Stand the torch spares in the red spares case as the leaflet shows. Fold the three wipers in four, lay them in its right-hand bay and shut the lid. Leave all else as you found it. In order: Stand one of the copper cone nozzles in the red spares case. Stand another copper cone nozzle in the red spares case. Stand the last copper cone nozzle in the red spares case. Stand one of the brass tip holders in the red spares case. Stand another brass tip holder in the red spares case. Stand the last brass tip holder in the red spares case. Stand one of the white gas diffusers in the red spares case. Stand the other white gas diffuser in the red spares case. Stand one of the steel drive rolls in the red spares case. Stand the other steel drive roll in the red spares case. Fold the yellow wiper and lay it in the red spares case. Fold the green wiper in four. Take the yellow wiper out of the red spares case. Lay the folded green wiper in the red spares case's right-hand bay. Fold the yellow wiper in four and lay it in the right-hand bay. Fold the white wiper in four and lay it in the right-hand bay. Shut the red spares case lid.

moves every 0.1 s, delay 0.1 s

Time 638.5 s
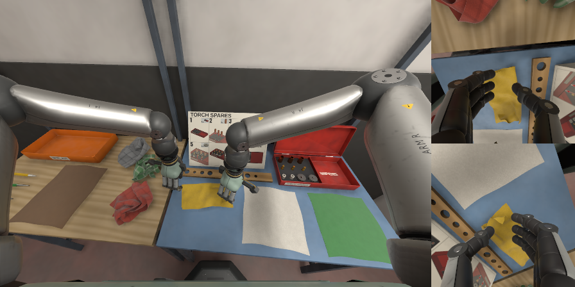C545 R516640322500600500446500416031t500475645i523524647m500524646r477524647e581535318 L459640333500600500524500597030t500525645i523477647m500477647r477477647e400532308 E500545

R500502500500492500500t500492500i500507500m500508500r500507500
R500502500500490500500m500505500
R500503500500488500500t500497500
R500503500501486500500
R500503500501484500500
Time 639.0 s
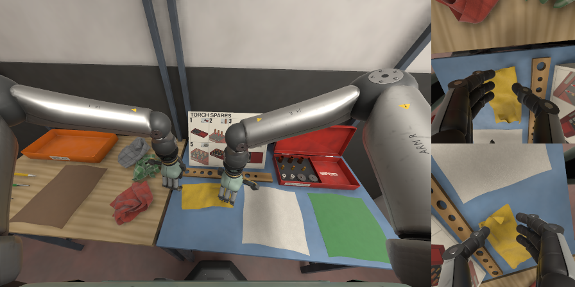C545 R516642322500600500463500407047t500467645i523531647m500532647r477531647e580535318 L459640333500600500524500597030t500525645i523477647m500477647r477477647e400532308 E500545

R500503499500484500500
R500504500500483500500
R500504500500483500500e496499501
R500504500500483500500e496499501
R499504500500483500500e497499501
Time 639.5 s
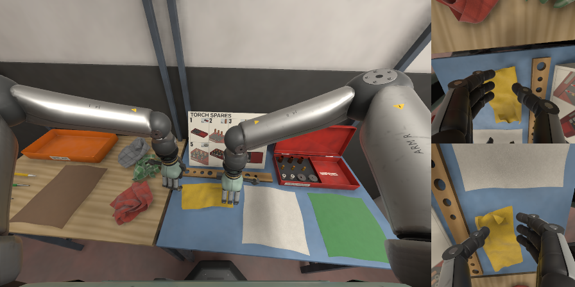C545 R515645323501600500494500400047t500467645i523531647m500532647r477532647e578535319 L459641333500600500524500597030t500525645i523477647m500477647r477477647e400532308 E500545

R500504500500483500500e497500501
R500503501500483500500e497500501
R500503500500483501500
R500504499500483501500
R500504500500483500500
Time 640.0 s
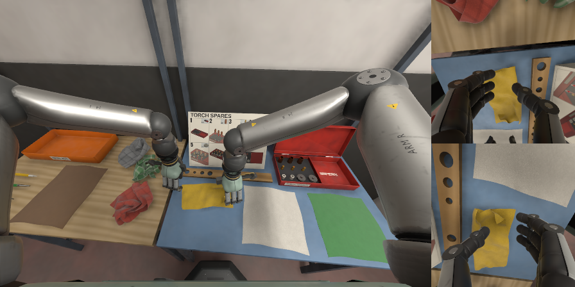C545 R515647323500600500527500404047t500467645i523531647m500532647r477532647e577535319 L459641333500600500524500597030t500525645i523477647m500477647r477477647e400532308 E500545

R500503500500482500500
R500503500500482500500e495497500
R500505500500483500500
R500507500500483500500
R500507500500484500500
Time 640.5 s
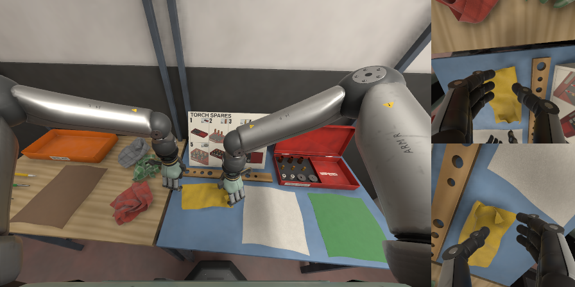C545 R515650324500600500558500418047t500467645i523531647m500532647r477532647e574534319 L459641333500600500524500597030t500525645i523477647m500477647r477477647e400532308 E500545

R500507500501484500500
R500506500501485500500
R500505499500487500500
R500504499500490500500
R500504499500491500500
